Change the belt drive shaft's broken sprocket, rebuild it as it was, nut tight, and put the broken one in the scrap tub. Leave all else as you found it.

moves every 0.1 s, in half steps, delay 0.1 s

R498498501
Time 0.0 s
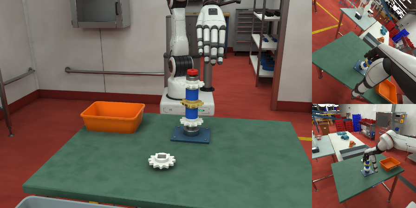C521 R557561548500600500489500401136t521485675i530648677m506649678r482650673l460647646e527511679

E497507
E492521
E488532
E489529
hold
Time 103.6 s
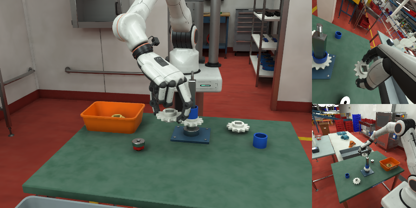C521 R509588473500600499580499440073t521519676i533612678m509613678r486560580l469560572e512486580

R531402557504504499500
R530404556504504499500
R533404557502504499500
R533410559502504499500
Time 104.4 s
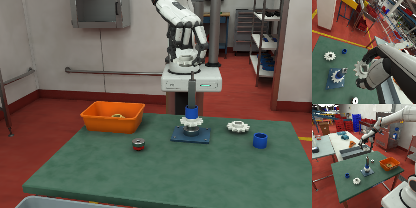C521 R524552500500600499576500434072t521519676i533612678m509613678r485561579l469560572e526467614

R525532547
R511536522
R502526506
hold
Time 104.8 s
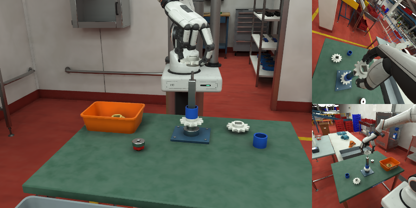C521 R530556510499600499575500434072t521519676i533612678m509613678r485561579l469560572e530466624

hold
hold
R499516503500504500500
R499532504
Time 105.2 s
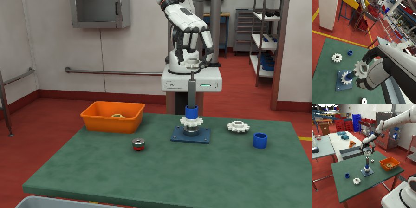C521 R530558510500600500575500434072t521519676i533612678m509613678r485561579l469560572e529466623

R501542504500504500500
R501542502500502500500
R500532500
R499522503
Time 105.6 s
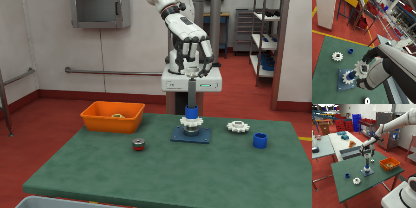C521 R530565510500600500573500432072t521519676i533612678m509613678r485561579l469560572e529466622

R499516503
R499514503
R499508503
hold
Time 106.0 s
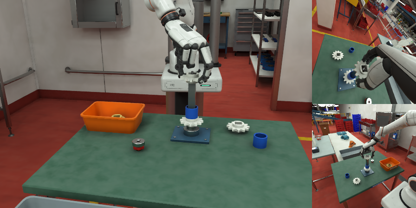C521 R530571510500600500573500432072t521519676i533612678m509613678r485561579l469560572e528466620

hold
R501520502
R501544502
R501562502
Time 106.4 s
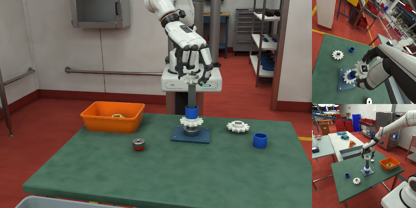C521 R530573510500600500573500432072t521519676i533613678m509613678r485561579l469560572e528466619

R499568503
R499568503
R499562503
R501544502
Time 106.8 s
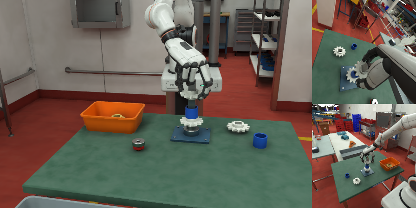C521 R530587510500600501573500432072t521519676i533612678m509613678r485561579l469560572e526468612

R501526502t502520498i500490499m499490498
R499510503t501507500i500497500m500496500
R499502503t500499500i500501500m500501500
Ri500501500
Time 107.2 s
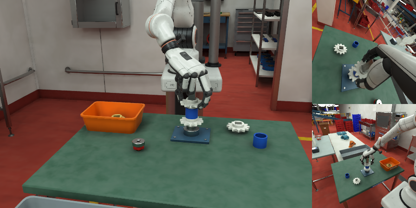C521 R530594510500600500573500432073t522518677i534613678m509613678r485561579l469560572e525469609

Rt500499500i500502500m500502500
Rt500498500i500502500m500502500
Rt500495500i500506500m500506500r500499502l500499502
Rt500492500i500508500m500509500
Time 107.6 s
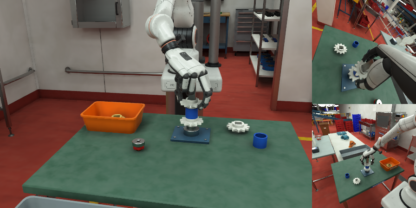C521 R530595510500600500573500432078t521516677i534615678m509616678r485561579l469560572e525469608

Rt500495500m500507500r500497508l501497507
Rm500503500r500498506l502496506
Rl501498507
Rr500500503l501499506
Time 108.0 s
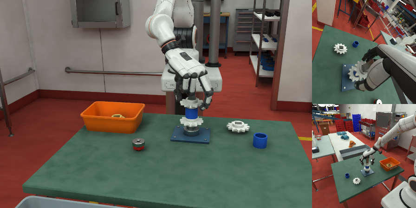C521 R530595510500600500573500432092t521510677i534623678m509624678r485558586l469556578e525469608

Rr500500503l500501504
Rr500500503l501500503
Rr500500503
R501494502r500500503
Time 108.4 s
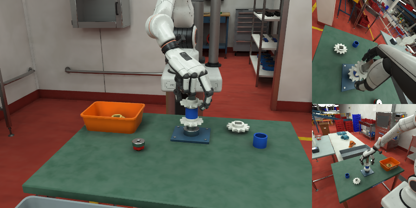C521 R530595510500600500573500432092t521510677i534623678m509624678r486558591l469555584e525469608

R501478502
R499454503r500500502
R499426503
R499408503
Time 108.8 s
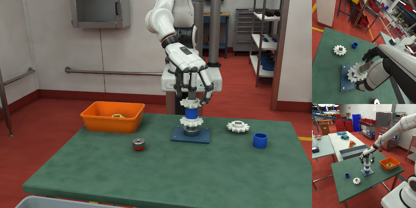C521 R530588510500600500573500432092t521510677i534623678m509624678r486558593l470555585e526468611

R501398502
R500394500
R502396499
R508404498t500503500i500497500m500497500
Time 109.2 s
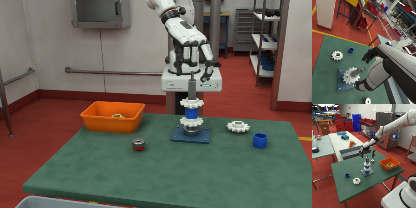C521 R530566510500600499573500432092t521510677i534623678m509624678r486557594l470555585e529466621

R526428490t500509500i500491500m500492500
R548456481t500512500i500488500m500488500
R573486473t500511500i500488500m500488500
R586512467t500510500i500495500m500489500
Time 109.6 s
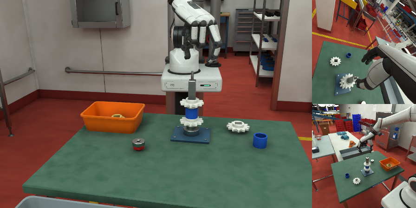C521 R538552507500600500573500432073t521519677i534613678m509614678r486557594l470555585e530466625

R584540467t500502500i500495500m500495500
R577562472t500502500i500496500m500497500
R570576476t500498500i500501500
R566580477t500506499i500499500m500496499r500500499l500500499
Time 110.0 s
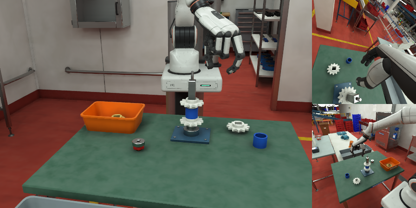C521 R555562500499600501573502432060t521525677i534606678m509606678r486557594l470555585e532467618

R562580476t500502500i500499500m500499500r500499500l501500500
R562582478t500504500m500498500
R562584478t500509499i500495499m499497499r500500497l501501497
R562582478t500501500i500499500m500501500r500501500l500501500
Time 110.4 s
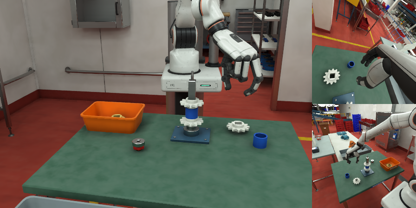C521 R569580495499600502573502432055t522528676i534605678m509604678r486557594l470555585e534469606

R562582476t500498500i500501500r500500501l500500501
R560582479m500503501
R553584481
R541582485
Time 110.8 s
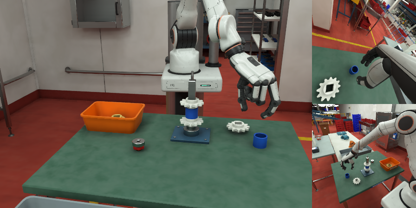C521 R583598490499600502573502432055t521528676i534605678m509605678r486557594l470556585e539475593

R523564493
R508546500
R499522503
hold
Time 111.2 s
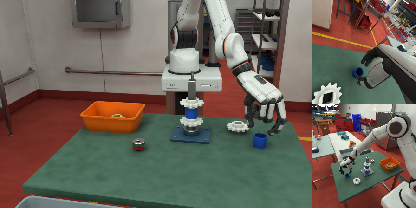C521 R588611488499600501573501432056t521528676i534605678m509605678r486557594l470555585e543481585

R498498501
hold
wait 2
R497498503
hold
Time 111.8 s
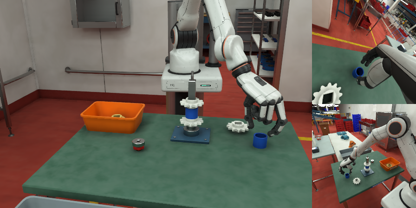C521 R588611488500600500573500432056t521528676i534605678m509605678r486557594l470555585e543481584

R496498501
hold
hold
hold
R499510504
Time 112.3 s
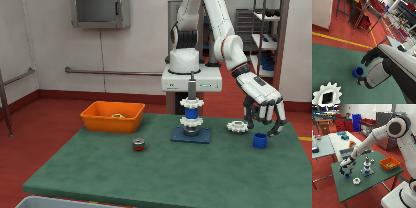C521 R587611488500600500573500432056t521528676i534605678m509605678r486557594l470555585e543481584

R499524504
R499534503
R499534503
R499528503
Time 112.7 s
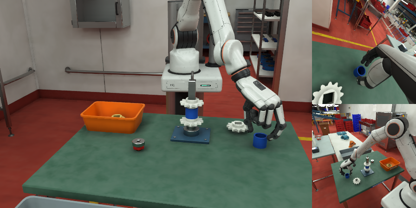C521 R587616488500600500573501432056t521528676i534605678m509605678r486557594l470555585e543483582

R499520503
R499508503
hold
hold
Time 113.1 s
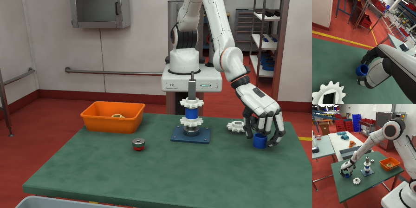C521 R588621488500600500573500432056t521528676i534605678m509605678r486557594l470555585e544485579

Rt500503500i500498500m500497500
Rt500505500i500496500m500495500
Rm500495500
Rt500504500i500496500m500495500
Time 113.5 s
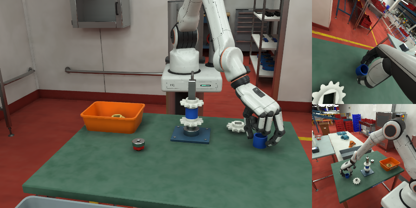C521 R588621488500600500573500432049t522532676i534603678m509601678r486557594l470555585e544485579

Rt500503500i500496500m500495500
Rt500503500i500496500m500495500
Rt500503500i500496500m500495500
Rt500498500i500496500m500500499
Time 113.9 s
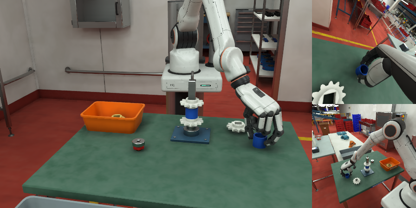C521 R588621488500600500573500432042t522534676i534598678m509596678r486557594l470555585e544485579

Ri500496500m500501499
Ri500496500
Rt500501500i500501500
Rt500510498i499497499m500496499r500500498l500500498
Rt501520496i499493498m500491498r500500496l501500496
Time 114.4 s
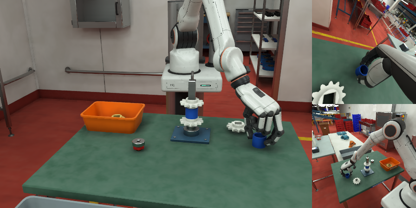C521 R588621488500600500573500432042t521532677i534594678m509597677r486557594l470555585e544485579

Rt502525494i499488497m500489496r500500496
Rr500500496l501501496
Ri498487497m499488496r500500496l501501496
Rt502523494r500501496
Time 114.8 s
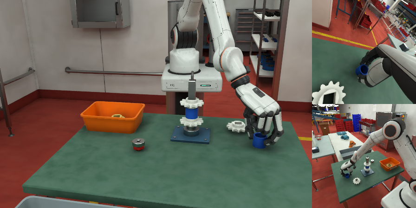C521 R588621488500600500573500432037t521536676i534594678m509595677r486557589l470556581e544485579

Ri498488497r500501496l500501497
Rr500501496l500501497
hold
Rr500501496l500501497
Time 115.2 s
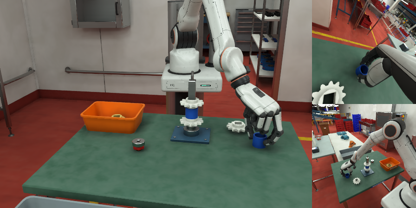C521 R588621488500600500573500432037t521536676i534593678m508594677r486557584l470557576e544485579

R499496503
R499478503
R496454501r499502499l500501499
R487428504
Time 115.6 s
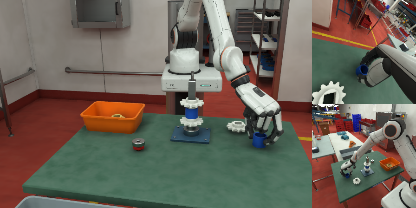C521 R588620488500600500573500432037t521536676i534593678m508594677r486558581l469558573e544484580

R476414512
R461408516r500502499
R448410521500498500500
R440412523
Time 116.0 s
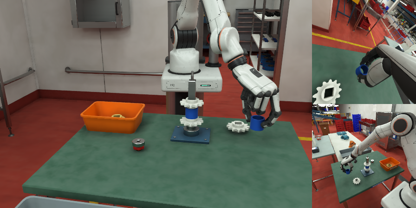C521 R583603490500600499573500432037t521536676i534593678m508594677r486560580l469559573e540477590

R443414524
R443412524
R443412524
R442412522
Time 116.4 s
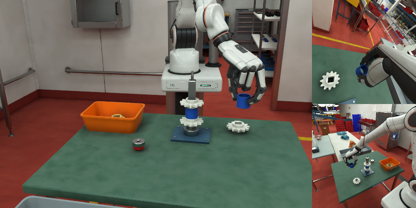C521 R571584494500600499574499432037t521536676i534593678m508594677r486561580l469559573e535470604

R442412522503498501500
R440412523
R440412523
R440418523
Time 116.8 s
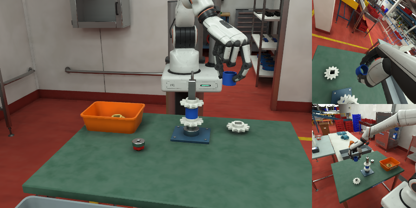C521 R559565499500600498574499433037t521536676i534593678m508594677r486561580l469559573e532467616

R435424527
R422444531503498501500
R413468536
R418498532
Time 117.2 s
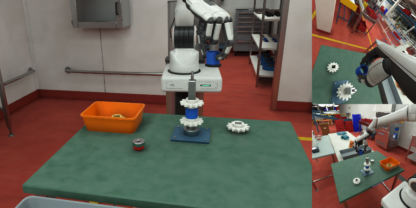C521 R544550505500600498574499433037t521536676i534593678m508594677r486561580l469559573e531466624

R435520527
R461534516
R483534507
R494522502
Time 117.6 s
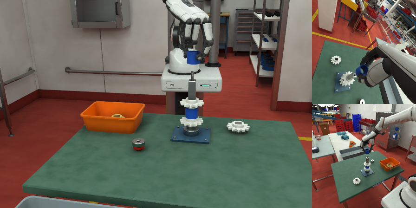C521 R531552510501600499575499433037t521536676i534593678m508594677r486561580l469559573e530465625

hold
hold
hold
R503518501
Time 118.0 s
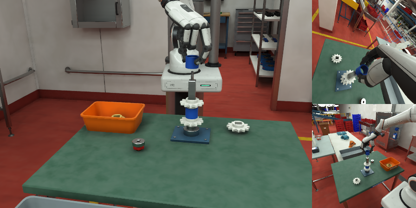C521 R530555510500600500575500434037t521536676i534593678m508594677r486561580l469559573e530466624

R503536501
R503546501
R501544502500500500500
R499534503
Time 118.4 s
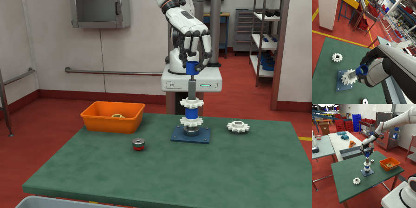C521 R530561510500600500575500433037t521536676i534593678m508594677r486561580l469559573e529466622

R499524503
R499518503
R501520502
R501532502
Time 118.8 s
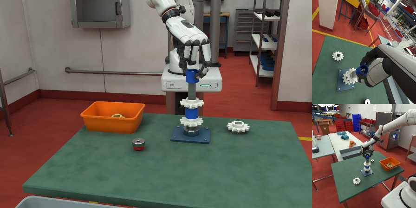C521 R530568510500600500575500434037t521536676i534593678m508594677r486561580l469559573e528466620

R499548503
R499556503
R499552503
R501538502
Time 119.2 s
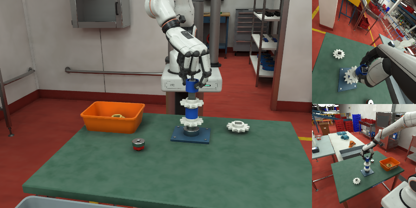C521 R531578510500600500575500434037t521536676i534593678m508594677r486561580l469559573e527467616

R501524502t501518496i499491497m500492497
R499510503t500506499i500497499m500497499
Rt500499500i500501500m500501500
Rt500499500i500501500m500501500
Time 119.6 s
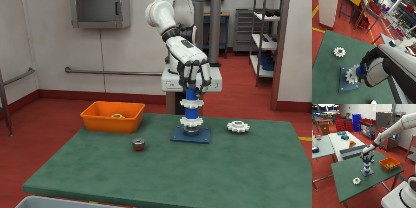C521 R531584510500600500575500434038t521535676i534594677m508595677r486561580l469559573e527468613

Rt500499500i500502500m500502500
Rt500498500i500503500m500502500
Rt500495500i500508500m500507500r500499502l500499502
Rt500493500i500509500m500508500r500500505l500500504
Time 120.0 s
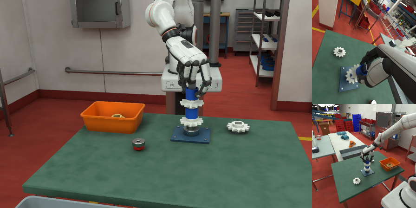C521 R530584510500600500575500434042t521533676i534596678m508597677r486561580l469559573e526468613

Rt500496500r500498505l500499505
Rr500495506l502496506
Rr500497506l502496505
Rr500498505l501499505
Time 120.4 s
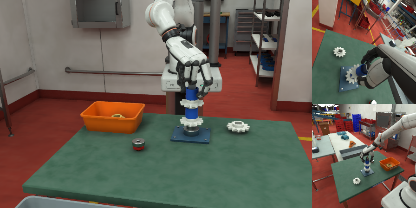C521 R530584510500600500575500434056t521528676i534605678m508605677r486559585l469558577e526468613

Rl500501504
Rr500500503l500500502
Rl500500502
R501496502r500501502
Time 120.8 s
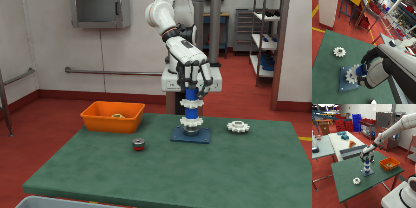C521 R530584510500600500575500434056t521528676i534605678m508605677r486556592l469556584e526468613

R501476502r500501502
R500452500l501500500
R500422500
R499404503
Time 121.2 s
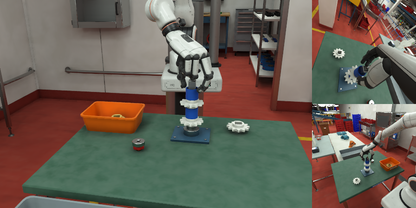C521 R531577510500600500575500433056t521528676i534605678m508605677r486557594l470556585e527467616

R501394502
R508404504t500497500i500503500m501504500
R528428508t500491500i500509500m501509500
R550456512t500486500i500514500m500514500
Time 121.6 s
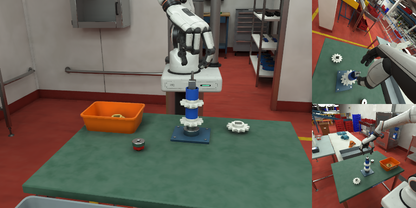C521 R532556510500600499575500433060t521526676i534607678m509607677r486557594l470556585e530466624

R570496516t500485500i500514500m500514500
R579530517
R572562517499498498500
R562584516
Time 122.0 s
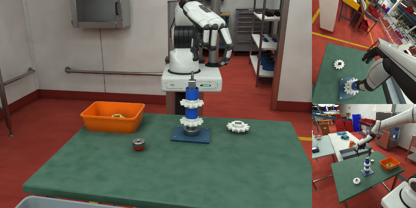C521 R545556513499600500575501433090t521511676i534622678m509622677r486557594l470556585e532465629

R555594514499498498500
R555596514
R555596514
R555596514
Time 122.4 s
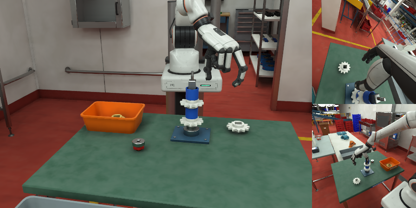C521 R560578516499600501576501435092t521510676i534622678m509623677r486557594l470556585e532465625

R555594514
R555596514497498499500
R546592513
R537590511
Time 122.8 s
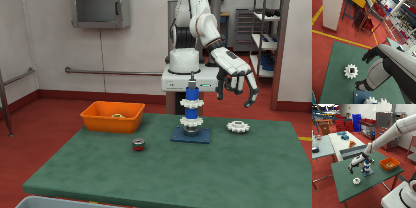C521 R572599519499600501576501435092t521510676i534623678m509623677r486557594l470556585e534467615

R519572509
R506552505
R499526503
hold
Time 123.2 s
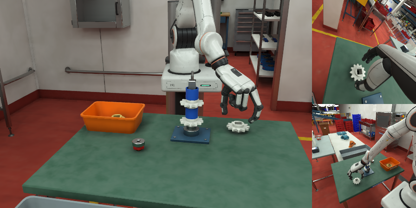C521 R576613520500600500576501435092t521510676i534623678m509623677r486557594l470556585e537470604

hold
hold
R499512503
R499528503
